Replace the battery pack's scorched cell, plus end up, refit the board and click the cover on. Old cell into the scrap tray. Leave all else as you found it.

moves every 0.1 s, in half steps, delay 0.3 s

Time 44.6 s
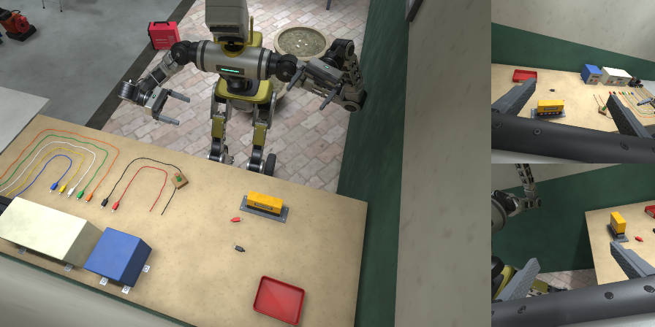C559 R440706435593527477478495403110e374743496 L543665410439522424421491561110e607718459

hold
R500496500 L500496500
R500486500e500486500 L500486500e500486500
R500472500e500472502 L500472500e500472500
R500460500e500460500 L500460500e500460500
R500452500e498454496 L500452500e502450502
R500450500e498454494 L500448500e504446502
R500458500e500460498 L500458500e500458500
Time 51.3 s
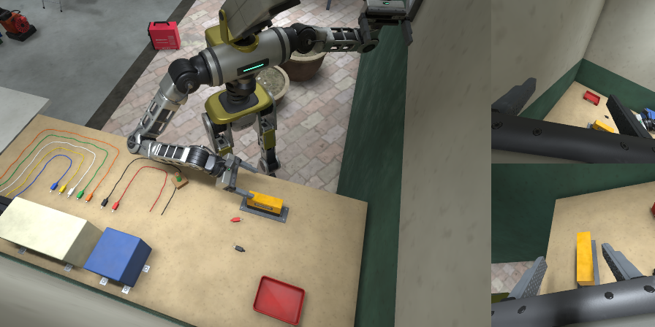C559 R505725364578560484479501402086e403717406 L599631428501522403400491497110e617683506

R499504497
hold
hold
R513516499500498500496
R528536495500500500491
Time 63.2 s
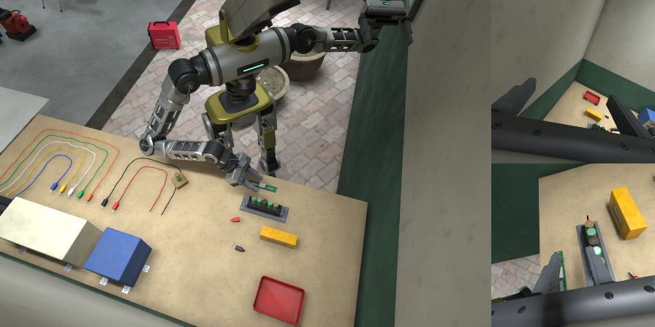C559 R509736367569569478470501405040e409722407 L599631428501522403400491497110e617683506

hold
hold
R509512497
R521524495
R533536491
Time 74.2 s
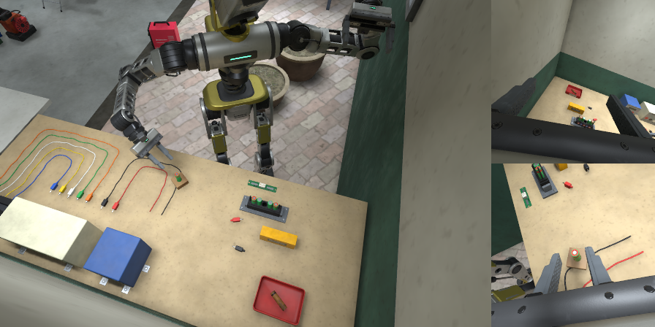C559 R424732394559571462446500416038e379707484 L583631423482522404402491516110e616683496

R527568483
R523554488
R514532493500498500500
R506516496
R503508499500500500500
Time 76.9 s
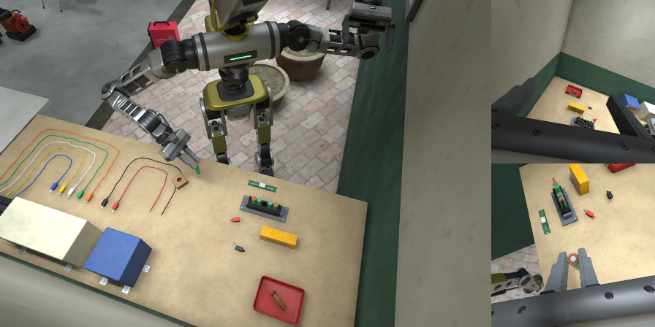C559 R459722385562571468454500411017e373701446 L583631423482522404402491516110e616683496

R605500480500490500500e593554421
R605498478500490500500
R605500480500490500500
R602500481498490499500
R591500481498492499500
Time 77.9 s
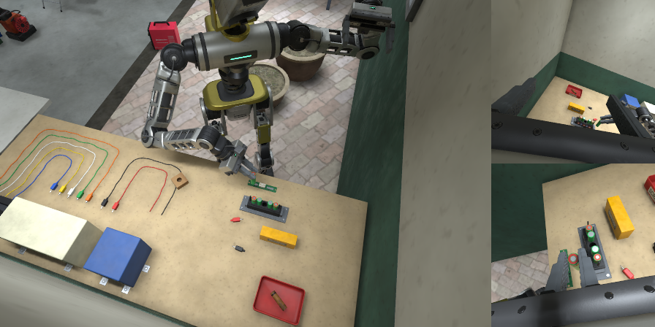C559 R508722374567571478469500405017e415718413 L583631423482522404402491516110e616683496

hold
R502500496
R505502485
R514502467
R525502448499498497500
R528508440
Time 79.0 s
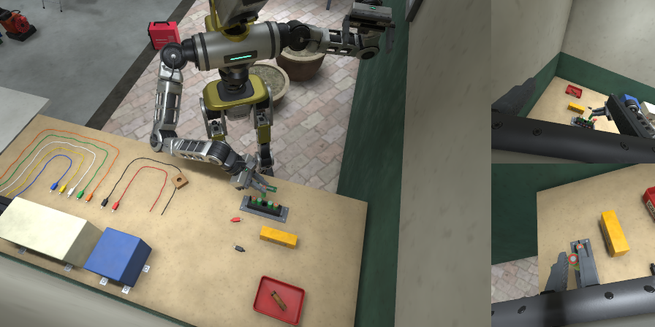C559 R516726360568570479470500405017e423716409 L583631423482522404402491516110e616683496

R500530500
hold
hold
hold
hold
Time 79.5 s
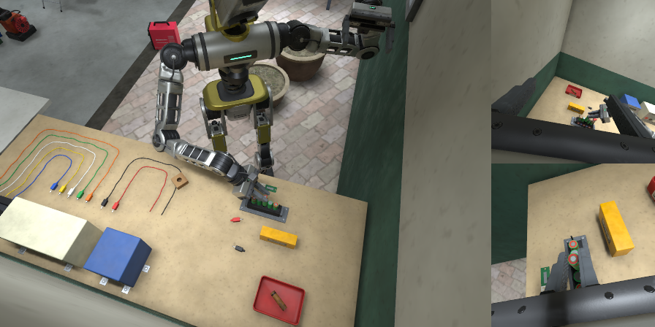C559 R516737359568570479470500405017e423719412 L583631423482522404402491516110e616683496

R498502499e505506504
R498506499502502501500
R500514500
R500516500
R499512502
hold
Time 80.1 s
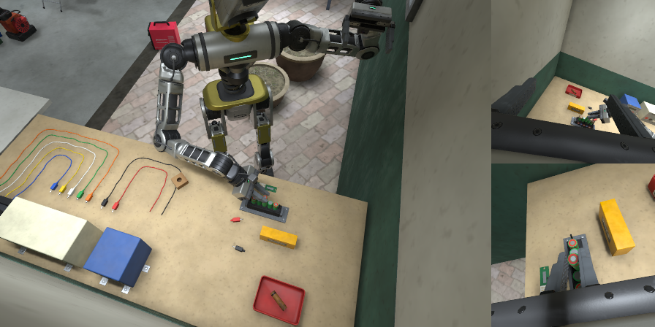C559 R516737359567571479469501405017e423720413 L583631423482522404402491516110e616683496

hold
hold
R500512500
R500526500
R500530500
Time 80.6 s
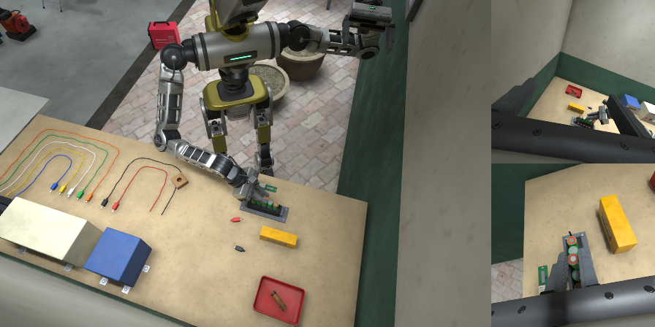C559 R516739359567571479469501405017e423720413 L583631423482522404402491516110e616683496

R500528500
R500518500
R500510500500500500521
hold
hold
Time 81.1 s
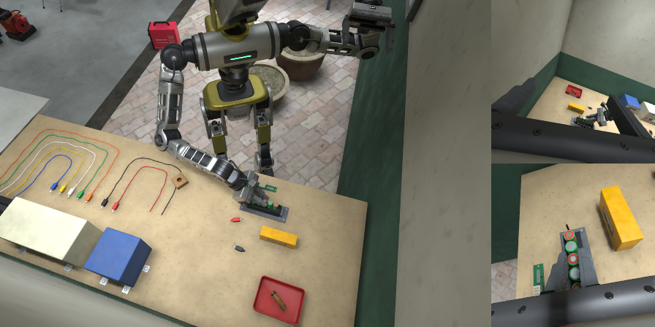C559 R516746360567571479469501405017e423722415 L583631423482522404402491516110e616683496

hold
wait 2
R497484501
R494466504
R488452519498500499500
R483448540499500497500
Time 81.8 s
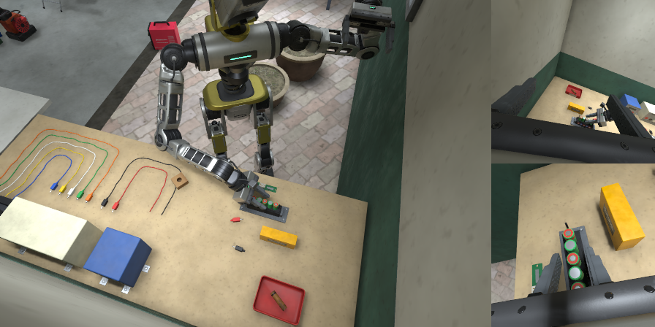C559 R516745360567571479469501405038e423722415 L583631423482522404402491516110e616683496

R482466566498500495500
R483490584497498492503
R484516591499498493500
R486536583499500493500
R491562557498500495500
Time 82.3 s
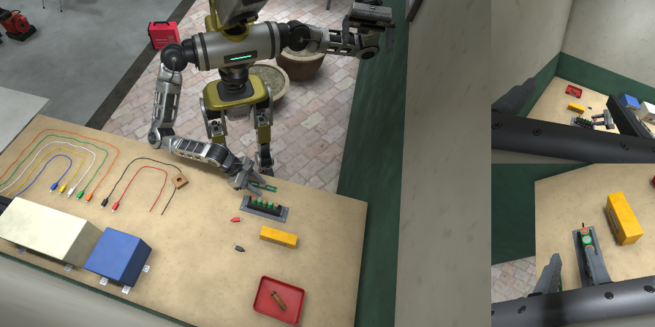C559 R512736373570568477469500405041e414723420 L583631423482522404402491516110e616684496

R494580528499500497500
R498570510
R498546504
R499522502
hold
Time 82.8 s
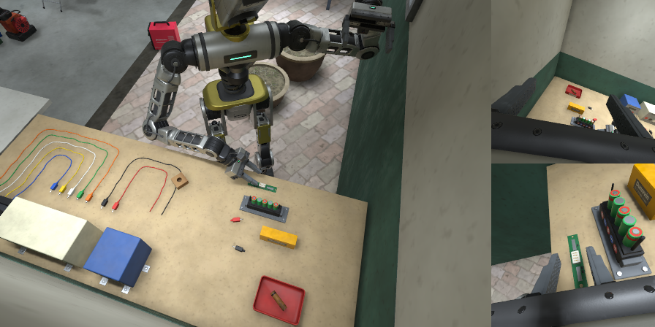C559 R509751386573565476469500405041e407728434 L583631423482522404402491516110e616683496

hold
hold
R515514496
R527528492
R527530492
R520524494
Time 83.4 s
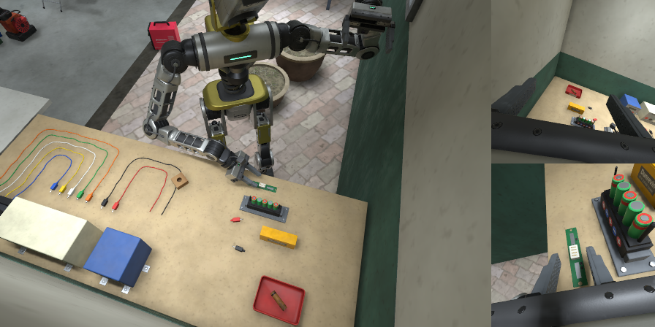C559 R509755386573565476469500405041e408729435 L583631423482522404402491516110e616683496

R513518495501500498500
R508508497
hold
hold
R500502500500500500460
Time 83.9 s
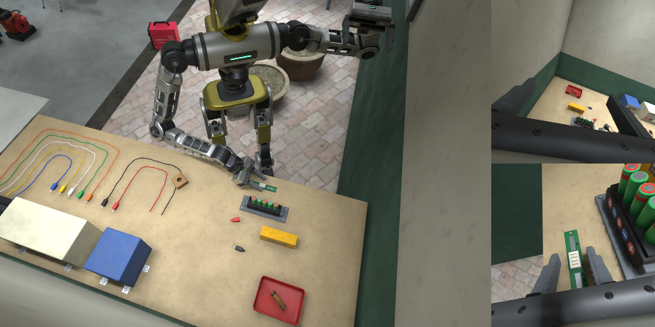C559 R515761385573564477469501405041e413731434 L583631423482522404402491516110e616683496

hold
R500500500
hold
hold
hold
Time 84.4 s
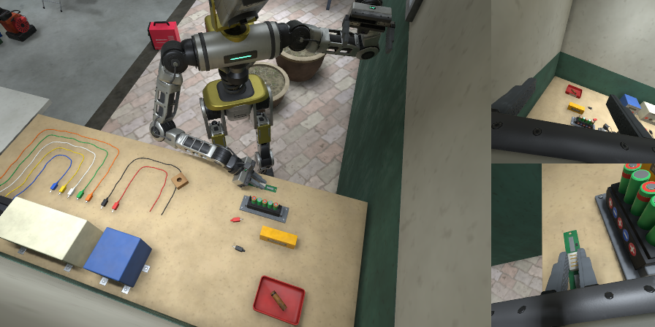C559 R516761385573564477470501405015e413731434 L583631423482522404402491516110e616683496

R500482500
R500460500
R498430499
R499408497
R502402481
R502410460e522480449
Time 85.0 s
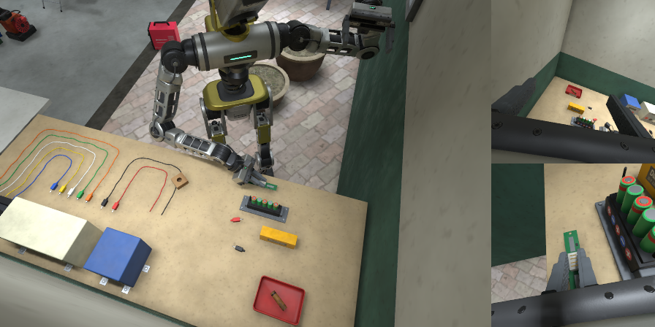C559 R515753384573564477469501405015e413730432 L583631423482522404402491516110e616683496

R506442431e529478447
R506478407
R506498407
R503508423
R502522455
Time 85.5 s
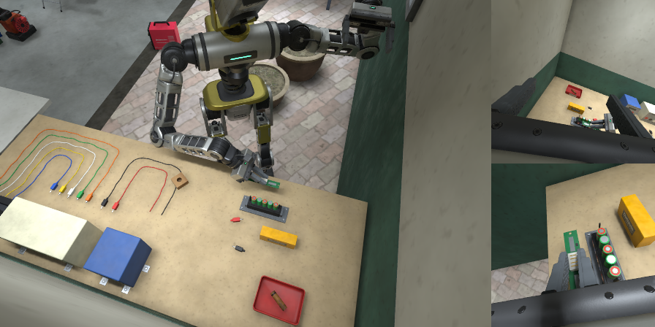C559 R516734370573564477470501405015e418724419 L583631423482522404402491516110e616683496

R501530483
R499522497
hold
hold
hold
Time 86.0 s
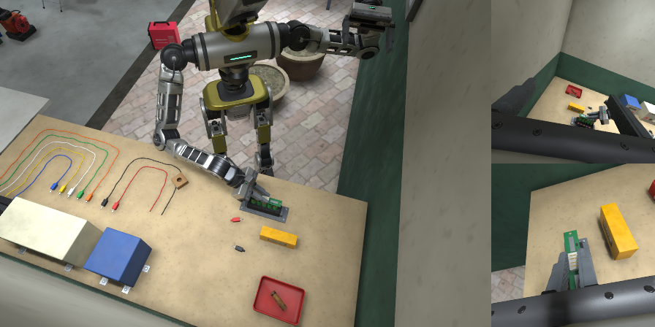C559 R517739359573564477470501405015e422722415 L583631423482522404402491516110e616683496

R500502500497500501500
R500506500
R499510502
R499512502
R500512500
R501510498
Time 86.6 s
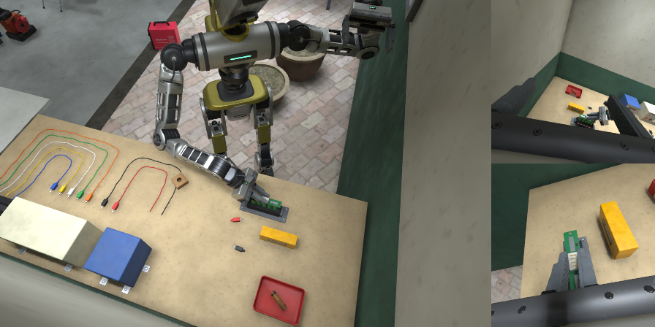C559 R517740359573564476470499405015e421722416 L583631423482522404402491516110e616683496

hold
hold
hold
R500502500500500500525
hold
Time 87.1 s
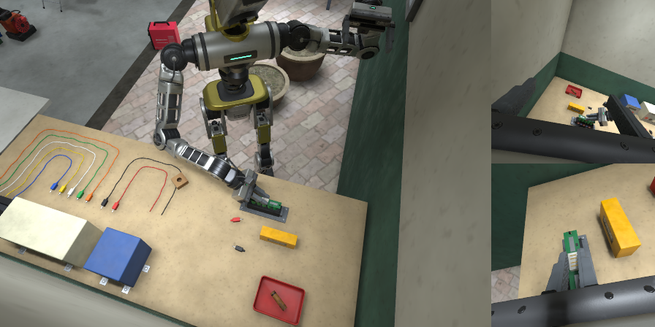C559 R517742359573564476470500405015e421723417 L583631423482522404402491516110e616683496

hold
hold
R497490501
R493472501
R491460490500500500508
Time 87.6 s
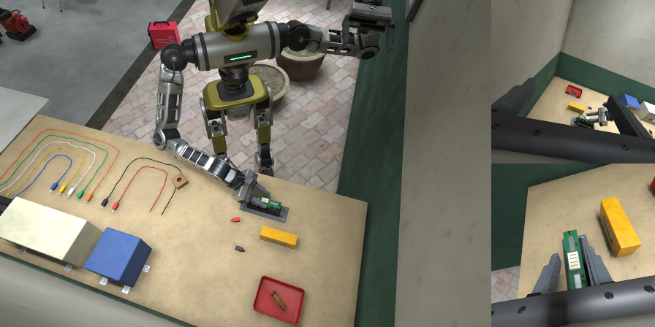C559 R517742359573564476470500405040e421723417 L583631423482522404402491516110e616684496

R496460470
R504472441500500500515
R511488413
R514510402500500500512
R515538406
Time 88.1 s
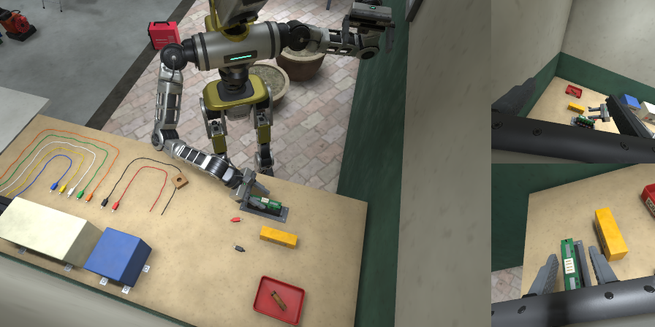C559 R516734353573564476470500405062e423719411 L583631423482522404402491516110e616683496

R511552430
R504552465
R500538489
R500520500
R500506500
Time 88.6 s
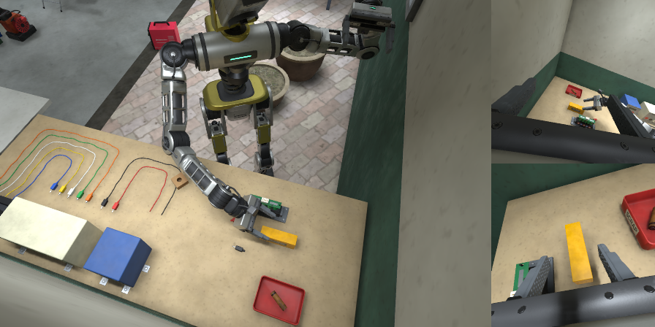C559 R519743332573564477470500405074e436712403 L583631423482522404402491516110e616683496

hold
hold
R511512496
R523528492
R538544488
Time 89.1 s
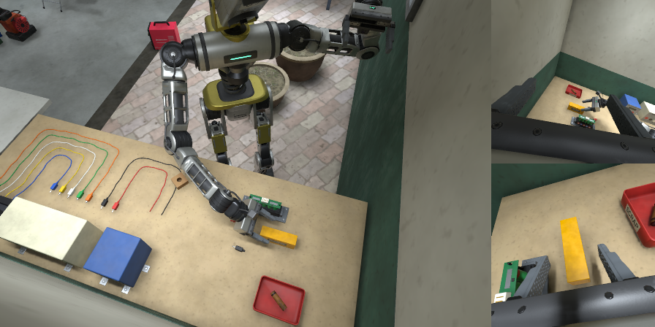C559 R519745332573564477470500405074e436712404 L583631423482522404402491516110e616683496

R543552486
R535540489
R520524494
R510512498
R504506500
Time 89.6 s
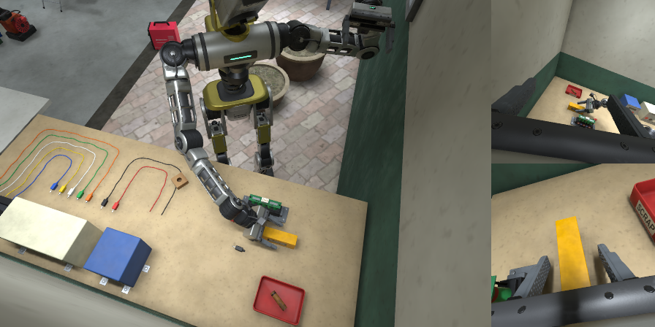C559 R528756329573564477470500405074e449709402 L583631423482522404402491516110e616683496

hold
R500500500502500501500
R500500500502500501460
R500500500500500500460
R500502500500500500460
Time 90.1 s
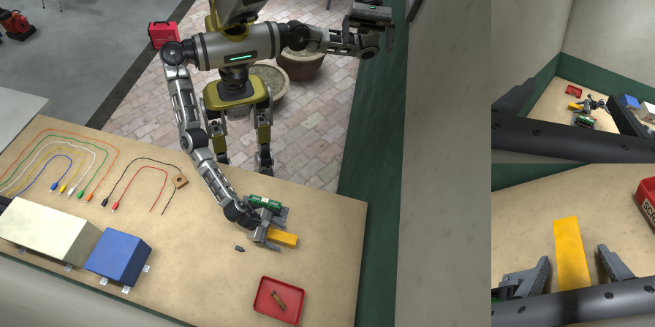C559 R529758329573564477470500405074e452708402 L583631423482522404402491516110e616683496

R500502500500500500464
hold
hold
R500484500
R500462500
R501430498e478500495
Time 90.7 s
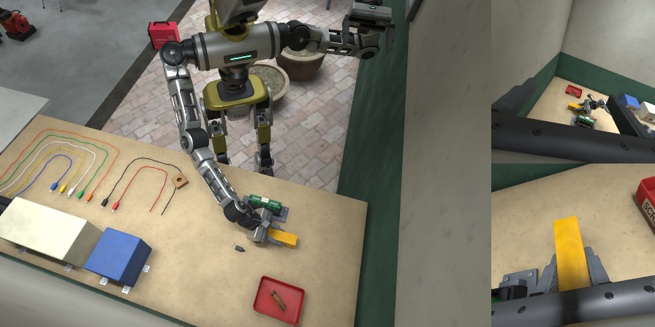C559 R529757329573564477470500405036e452708402 L583631423482522404402491516110e616683496

R500408500
R499398506
R495402517
R485428546
R472458575
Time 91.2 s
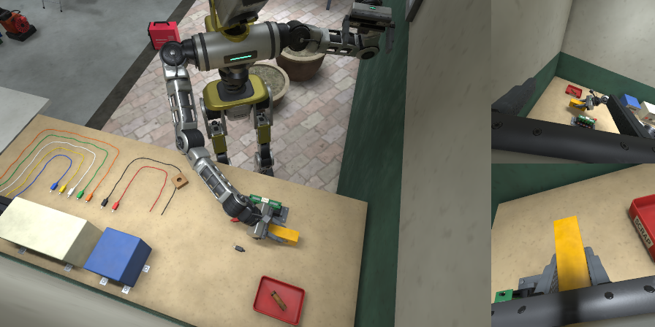C559 R529741329573564477470500405036e446707400 L583631423482522404402491516110e616683496

R466484594e431548538
R464498598e437546545
R469508587
R474516569
R486528542
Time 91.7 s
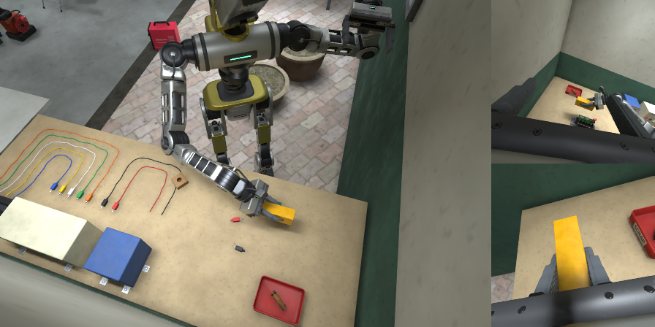C559 R523727347573564476469500405036e429715406 L583631423482522404402491516110e616683496

R495532515500500500500
R499522502
hold
hold
hold
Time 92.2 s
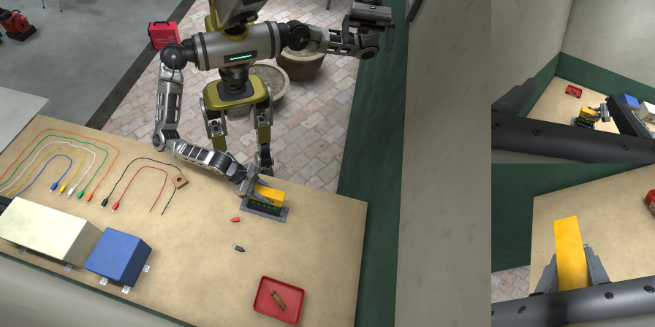C559 R518733359573564476469500405036e422720413 L583631423482522404402491516110e616684496

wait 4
R500508500
R500518500
R499528502
R499536502
R501542503498500504500
R504540502496500505500
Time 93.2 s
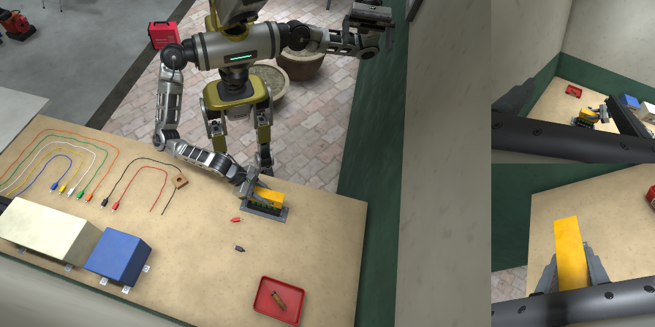C559 R518736359573564476469500405036e422721414 L583631423482522404402491516110e616684496

R504530502
R501520503497500501500
R498510499
R496504498
R494504498503500499500
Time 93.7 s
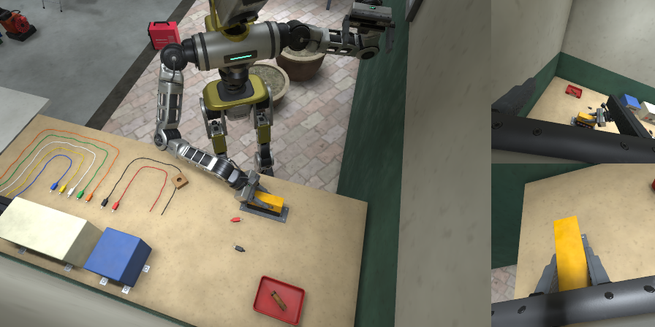C559 R518746359571565475469497405036e422723416 L583631423482522404402491516110e616683496

R495504496
R499502497503500497500
R501504498503500497500
hold
hold
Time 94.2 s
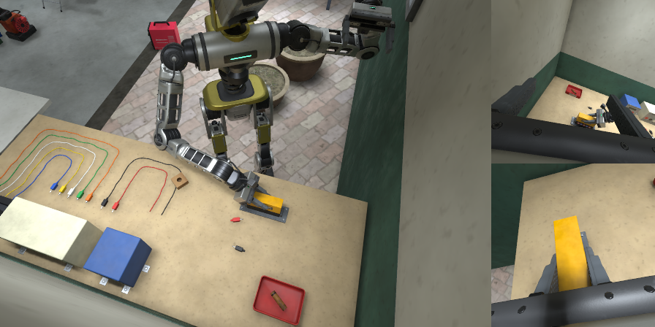C559 R518747359572565476469498405036e422723417 L583631423482522404402491516110e616684496

hold
R500508500
R502516501501500503500
R502524501
R502530501
R502532501503500503500
